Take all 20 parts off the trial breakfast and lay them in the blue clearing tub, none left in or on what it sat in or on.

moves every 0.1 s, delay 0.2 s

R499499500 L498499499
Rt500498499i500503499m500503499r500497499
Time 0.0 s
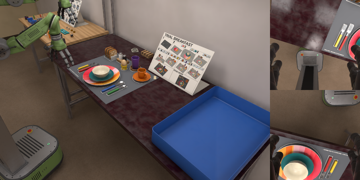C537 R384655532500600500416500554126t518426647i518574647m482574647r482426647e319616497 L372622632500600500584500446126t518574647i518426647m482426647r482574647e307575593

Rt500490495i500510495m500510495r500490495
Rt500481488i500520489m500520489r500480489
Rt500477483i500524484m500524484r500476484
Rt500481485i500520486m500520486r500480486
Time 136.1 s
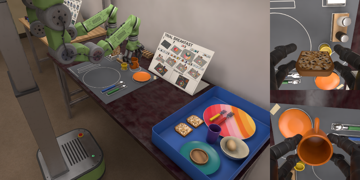C537 R495663549500600500430500429043t519471646i518529646m482528646r482473646e441623498 L459661596500600501579500561067t518542647i518459646m482457646r482544647e391620566

L510500453499502500500r500489499
L509500462
L506499473m500511499r500489499
L503499484r500488499
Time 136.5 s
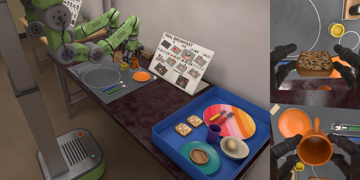C537 R495663549500600500430500429043t519471646i518529646m482528646r482473646e441623498 L464661574500600501581500559067t518542647i518459646m482457646r482544647e392621559

L500499494
Lm500512500
Lr500487499
hold
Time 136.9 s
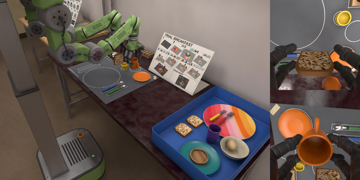C537 R495663549500600500430500429043t519471646i518529646m482528646r482473646e441623498 L467661566500600500581500558067t518542647i518459646m482457646r482544647e393621556

Lm500513499
Lr500486499 B500499500
Lm500514498r500486498 B500494499
B500488498
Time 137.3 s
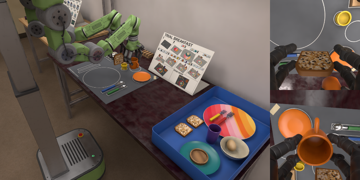C537 R495663549500600500430500429043t519471646i518529646m482528646r482473646e441623498 L466661566500600500581500558067t518542647i518459646m482456647r482543647e393621557

Lr500485498 B500482497
Lm500515498 B499476496
B499470495
Lr500485498 B499465495
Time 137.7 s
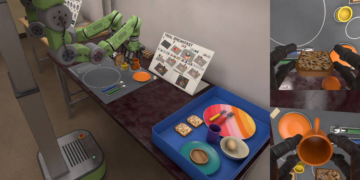C537 R497663545500600500429500429043t519471646i518529646m482528646r482473646e444623494 L469661563500600499582500558067t518542647i518459646m482457647r482543646e396621553

Lm500516498r500484498 B499460494
B499455493
B499451492
Lm500517498 B499448491
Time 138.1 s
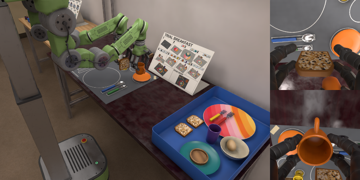C537 R506663530500600500428500430043t519471646i518529646m482528646r482473646e452623480 L478661548500600499583500556067t518542647i518459646m482457646r482543646e405621539

Lr500483498 B498444491
B498441491
Lm500518498 B498439490
Lr500482498 B498437490
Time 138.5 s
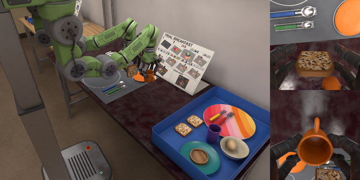C537 R520663507500600500426500432043t519471646i518529646m482528646r482473646e464623458 L492661525500600499584500554067t518542647i518459646m482457646r482543646e419621519

B498436490
Lm500519498 B498436490
B498436489
Lr500481498 B499436489
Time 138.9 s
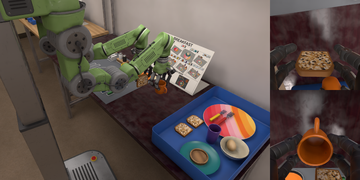C537 R535663479500600500424500435043t519471646i518529646m482528646r482473646e477623432 L508661498500600500586500552067t518542647i518459646m482457646r482543646e434621494

Lm500520498 B499437490
B498440491
Lr500480498 B498442491
B499445491
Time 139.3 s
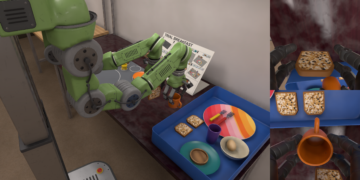C537 R549663449500600500422500437043t519471646i518529646m482528646r482473646e490623405 L523661469500600500587500549067t518542647i518459646m482457646r482543646e449621468

Ri501484495m501488497r501513497 Lm500521498 B499449492
B498453492
Lr500479498 B498457493
Lm500521497 B499462494
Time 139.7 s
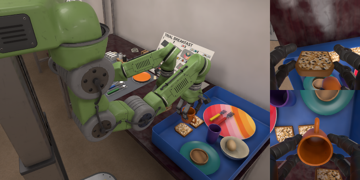C537 R561663423500600500421500439043t519471646i518529646m482528646r482473646e501623381 L536661444500600500589500546067t518542647i518459646m482457647r482543647e461621445

B500467495
Lm500522497r500478497 B500472495
B499478496
B499484498
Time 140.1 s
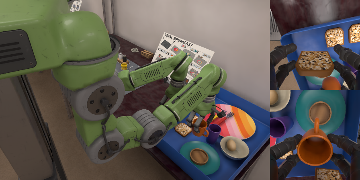C537 R569663405500600500419500441042t519471646i518529646m482528646r482472646e508623364 L544661426500600500589500545067t518542647i518459646m482457647r482543647e470621429

Lr500477497 B500490499
hold
Lm500523496
Lr500477496
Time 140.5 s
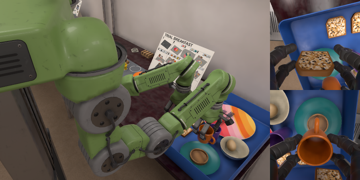C537 R572663397500600500419500441042t519471646i518529646m482528646r482472646e511623356 L547661419500600500590500544067t518542647i518459646m482457647r482543647e473621422

Lr500476496
hold
hold
R498507495 L499502497500497500500m500524496
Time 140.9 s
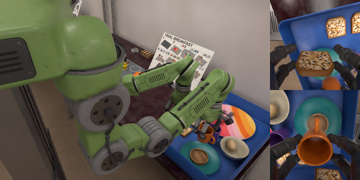C537 R572663398500600500419500441042t519471646i518529646m482528646r482472646e511623356 L547661419500600499590500544067t518542647i518459646m482457647r482543647e473621422

R498516491 L498505496500493500500r500475496
R497528491 L498508493500489500500
R497537493 L498514492500487500500
R498542496 L498527493501488500500m500524495r500474495
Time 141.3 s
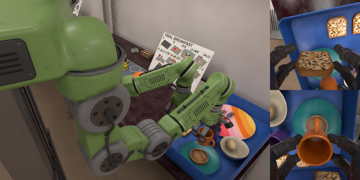C537 R572667396500600500419500441042t519471646i518529646m482528646r482472646e510625355 L547662418500600500587500549067t518542647i518459646m482457647r482543647e473622421

R499539498 L498539494501491500500
R499530499 L498544497500495500500m500525495
R499519500 L499541500
R499508501 L498531501r500474495
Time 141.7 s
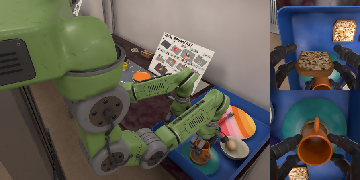C537 R572684394499600500419499441042t519471646i518529646m482528646r482472646e507633352 L547674415499600501578500563067t518542647i518459646m482457646r482543647e472629420

R499501501 L497521501
L493512506m500526495
L490506511
L488505513r500473495
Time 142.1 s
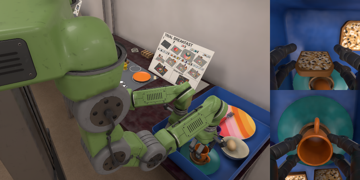C537 R572690394500600500419500441042t519471646i518529646m482528646r482472646e507634352 L547689415499600500577500564067t518542647i518459646m482457646r482543646e470635420

L488505513m500527495
L487509513
L489513512
L491516510
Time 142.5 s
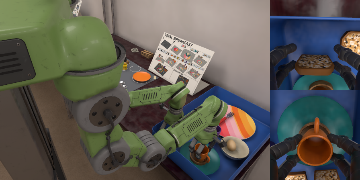C537 R572690394500600500419500441042t519471646i518529646m482528646r482472646e507634352 L542691420500600500577500564067t518542647i518459646m482457646r482542646e465637422

L493515507m500528496r500473495
R499499499 L495515504
Rt499511497i501484496m501488497r501513497 L497513502
L498508501
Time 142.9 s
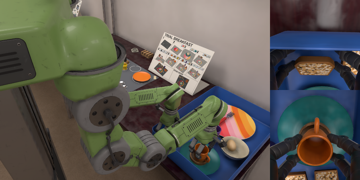C537 R572690394500600500419500441042t519471646i518529646m482528646r482472646e507634352 L539697424500600500577500564067t518542647i518459646m482457646r482542646e462639423

Ri501484496m501488497r501513497 Lm500529495r500472495
Ri501484496m501488497r501513497
Ri501484496m501488497r501513497
hold
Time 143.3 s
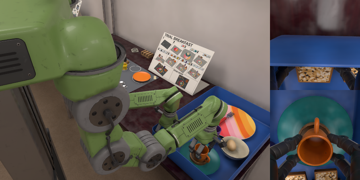C537 R572690394500600500419500441042t518471646i518529646m482528646r482473646e507634352 L538701425500600500577500564067t518542647i518459646m482457647r482542646e461640423

Lm500530495
hold
Lm500530494
hold
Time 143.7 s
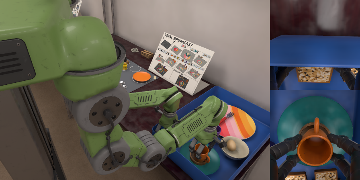C537 R572690394500600500419500441042t518471646i518529646m482528646r482473646e507634352 L538701425500600500577500564067t518542647i518459646m482457646r482542646e461640423

Lm500531494
Lr500471495
hold
hold
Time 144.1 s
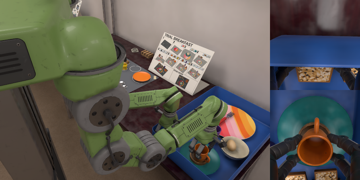C537 R572690394500600500419500441042t518471646i518529646m482528646r482473646e507634352 L538701425500600500577500564067t518542647i518459646m482457646r482542646e461640423

hold
Lm500532494
hold
hold
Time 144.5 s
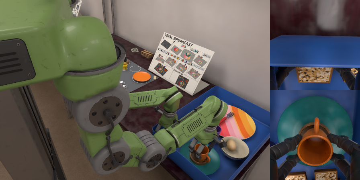C537 R572690394500600500419500441042t518471646i518529646m482528646r482473646e507634352 L538701425500600500577500564067t518542647i518459646m482457646r482542646e461640423

hold
Rt500506499i501492499m501494499r501507499 Lt500506500i500494500m500527496r500476497
Rt500501500i500499500m500499500r500501500 Lt500508500i500491500m500523497r500480498
Rt500499500i500501500m500501500r500499500 Lm500522498r500481499
Rt500498500i500501500m500501500r500498500 Lm500521498r500483499
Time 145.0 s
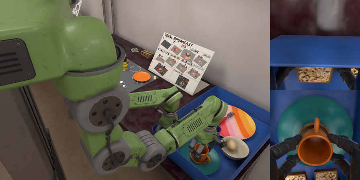C537 R572690394500600500419500441043t518470646i518530646m482528646r482472646e507634352 L538701425500600500577500564072t518545647i518456646m482457646r482542646e461640423

Rt500498500i500502500m500502500r500498500 Lm500519498r500484499
Rt500497500i500502500m500503500r500497500 Lm500518498r500485499
Rt500492500i500508500m500509500r500491500 Lm500516499r500486500
Rt500494500i500507500 Lm500515499r500487500
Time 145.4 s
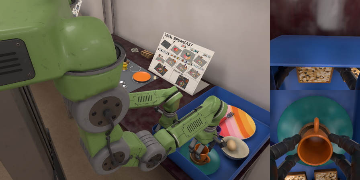C537 R572690394500600500419500441048t518468646i518532646m482530646r482470646e507634352 L538701425500600500577500564083t518549647i518450646m482457647r482543647e461640423

Lm500514499r500489500
Lm500512500r500490500
Lm500511500r500491500
Lm500510500r500492500
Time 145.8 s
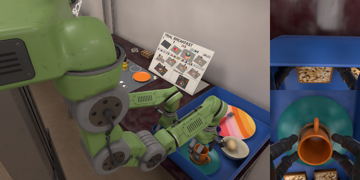C537 R572690394500600500419500441061t518462646i518539646m482538646r482462646e507634352 L538701425500600500577500564083t518549647i518450646m482457647r482544647e461640423

Lm500508500r500493500
Lm500507500r500495500
Lm500506500r500496500
Lm500504500r500497500
Lm500503500r500498500
Lm500501500r500499500
Lm500500499
Lm500499500r500500499
Lm500498500r500501500
Lm500497500r500502500
Lm500496500r500502500
Lm500495500r500503500
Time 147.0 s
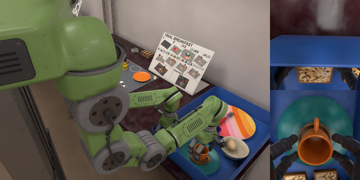C537 R572690394500600500419500441061t518462646i518539646m482539646r482462646e507634352 L538701425500600500577500564083t518550647i518450646m482456647r482546647e461640423

Lr500504500
Lm500496500r500504500
Lm500496500r500504500
hold
R499494500 L499495500m500497500r500503500
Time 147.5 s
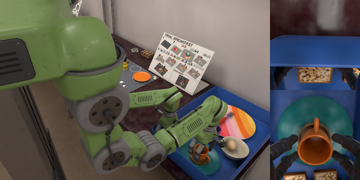C537 R572690394500600500419500441061t518462646i518539646m482539646r482462646e507634352 L538701425500600500577500564083t518550647i518450646m482451647r482549647e461640423

R499484500 L499485500
R499472500 L499470500m500501500r500501500
R498459500 L499458499r500499500
R493456503500504500500 L499450500
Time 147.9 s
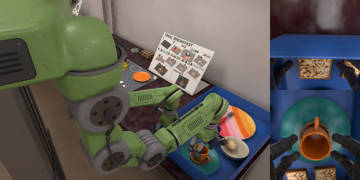C537 R572685394500600500419500441061t518462646i518539646m482539646r482461646e507634352 L538697425500600500577500564084t518550647i518450646m482448647r482551647e461639423

R485463507500510501500 L499446503
R478476511500514501500 L499453514500501501500
R475490514500517501500 L500467531500502501500
R473498515499518501500 L499481545500502501500
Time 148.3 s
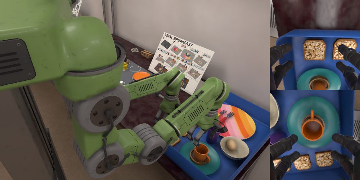C537 R568668396501600501413501450061t518461646i518539646m482539646r482461646e507627353 L538675427501600500577499564084t518550647i518450646m482450647r482551647e463634424

R473500514499518501500 L499492553500502500500
R474500514500518500500 L499498554500503500500
R474500514500518500500 L499500554501503500500
R473500513500518501500 L499499554501503500500
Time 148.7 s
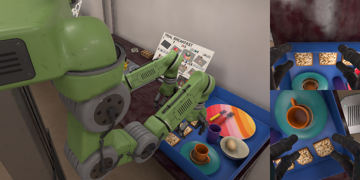C537 R556667402500600500403500475061t518461646i518539646m482539646r482461646e501625353 L538668447500600499579500561084t518550647i518450646m482450647r482551647e465628429

R473500513501518501500 L499499554501503500500
R474500513501517500500 L499499553501503500500
R474500513500517500500 L498499554501503499500
R474500513500518501500 L499499554501502499500
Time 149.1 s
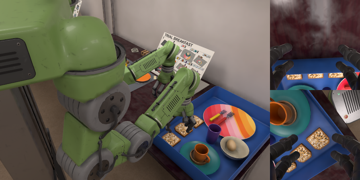C537 R545667408501600500400501503061t518461646i518539646m482539646r482461646e495624352 L538668471499600499582501557084t518550647i518450646m482450647r482551647e470625438

R474500513500518501500 L499499554501502500500
R474500513500518501500 L499499552501503500500
R474500513500518501500 L499499549501503499500
R474500513501517500500 L500498541
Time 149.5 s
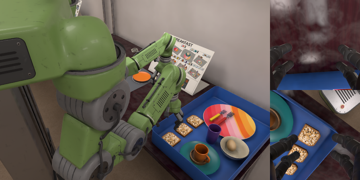C537 R533667414501600500405501530061t518461646i518539646m482539646r482461646e491622352 L537668495499600499584501554084t518550647i518450646m482450647r482551647e475621450

R473500512500517500500e494499503 L500498529502501499500
R474499512500518501500 L500498516502501499500
R474500512501518501500
R474500512501518500500
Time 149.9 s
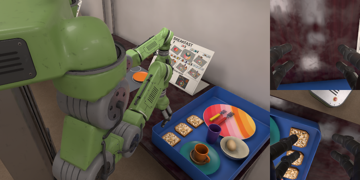C537 R522668421501600499416501555061t518461646i518539646m482539646r482461646e488620353 L537668512500600499586501552084t518550647i518450646m482450647r482551647e479615461

R474500512500518500500
R475499512500517501500 L499499499
R476500512501516501500
R480500510501513500500
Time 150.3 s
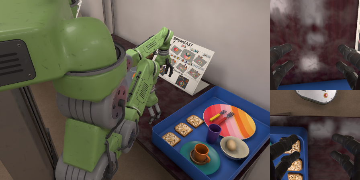C537 R510668427501600500435501576061t518461646i518539646m482539646r482461646e485618355 L537668512500600500586500551084t518550647i518450646m482450647r482551647e480615461

R486499506500509500500 L500499498
R492499503500506501500
hold
R499500499
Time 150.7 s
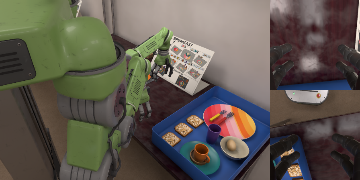C537 R503668431500600500449501586061t518461646i518539646m482539646r482461646e484616357 L537668512500600500586500551084t518550647i518450646m482450647r482551647e480615461

hold
hold
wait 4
B500502500
B501507502
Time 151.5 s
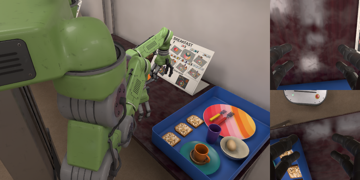C537 R502668431500600500450500587061t518461646i518539646m482539646r482461646e484616357 L537668512500600500586500552084t518550647i518450646m482450647r482551647e480615461

R499499499 L499499499 B502515504
B504523506
B505531508
L498501503 B505538510
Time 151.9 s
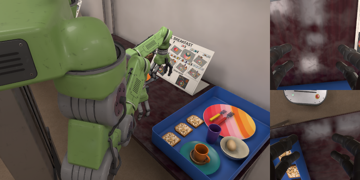C537 R502668434500600500449500586061t518461646i518539646m482539646r482461646e483616361 L536668515500600501585500552084t518550647i518450646m482450647r482551647e478615465

B506544511
B507548512
B508552513
B508555514
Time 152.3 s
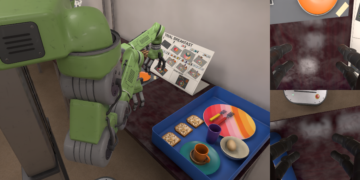C537 R495668452500600500447500585061t518461646i518539646m482539646r482461646e478616377 L527668534500600500584500554084t518550647i518450646m482450647r482551647e471615481

B508558515
B508559515
B508558515
B508557514
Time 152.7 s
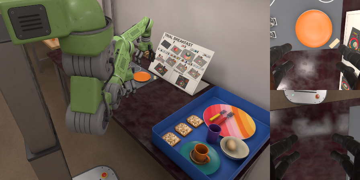C537 R484668477500600500443500582061t518461646i518539646m482539646r482461646e471616402 L512668561500600500581500558084t518550647i518450646m482450647r482551647e458615506

B507554514
B507551513
B507546512
B506540510
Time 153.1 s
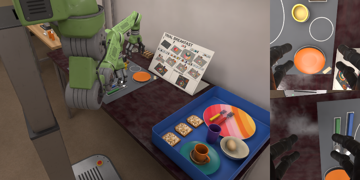C537 R471668504500600499440500580061t518461646i518539646m482539646r482461646e461616428 L496668589500600500579500562084t518550647i518450646m482450647r482551647e445615531

B505534509
B504528507
B503520505
B501512503
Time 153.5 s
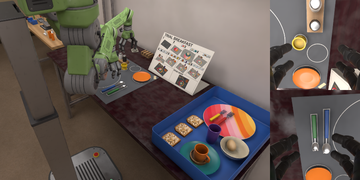C537 R461668523500600499437500578061t518461646i518539646m482539646r482461646e454616446 L483668608500600500577500564084t518550647i518450646m482450647r482551647e434615548

R500499497501500500500
hold
hold
hold
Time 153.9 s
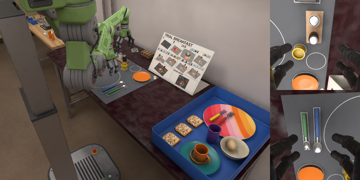C537 R457668529500600500436500577061t518461646i518539646m482539646r482461646e451616452 L479668614500600500576500565084t518550647i518450646m482450647r482551647e430615554

hold
hold
hold
hold
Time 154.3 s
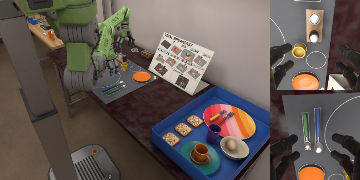C537 R458668528500600500436500577061t518461646i518539646m482539646r482461646e451616452 L479668613500600500576500565084t518550647i518450646m482450647r482551647e430615554

hold
hold
R499507501t500503500i500497500m500497500r500503500 L497507501t500498500i500504500m500503500r500497500
R498515505t500509500i500491500m500491500r500509500 L493517504t500492500i500510500m500509500r500491500
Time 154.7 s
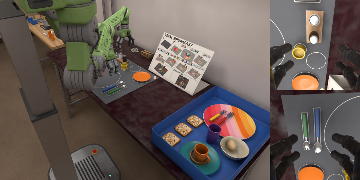C537 R458668528500600500436500577061t518461646i518539646m482539646r482461646e451616452 L479668614500600500576500565084t518550647i518450646m482450647r482551647e430615554

R498520505t500512500i500488500m500488500r500512500 L492528504t500489500i500513500m500512500r500488500
R499522504t500512500i500488500m500488500r500512500 L494537503t500491500i500513500m500512500r500488500
R499524501t500511500i500488500m500488500r500512500 L497539501t500494500i500512500m500512500r500488500
R500523499t500503499i500495499m500495499r500505499 L499534499t500493500i500512500m500512500r500488500
